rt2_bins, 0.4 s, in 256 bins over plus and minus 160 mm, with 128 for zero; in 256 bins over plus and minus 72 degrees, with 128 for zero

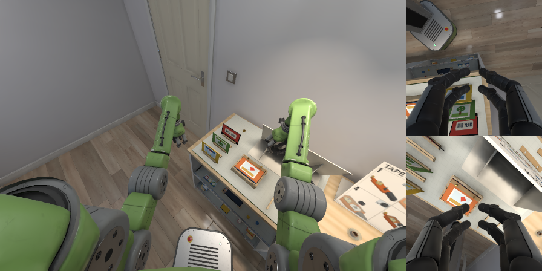R 534 -297 257, 0 1 -100, 0 -100 -1, 15, tips 18 -15 147, 18 15 146, -18 15 146, -18 -15 146. L 543 200 223, 0 0 -100, 73 68 0, 15, tips 19 16 146, 18 -15 146, -18 -16 147, -18 16 147. Base. Head 7 51. Camera 109 9 830, 63 8 -77, 12 -99 0

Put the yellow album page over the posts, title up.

0 128 128 128 128 128 128 223 128 128 128 128 128 128 128 128 128 128 128 128 128 128 128 128 128 128 224 128 128 128 128 128 128 128 128 128 128 128 128 104 80 152 128 128
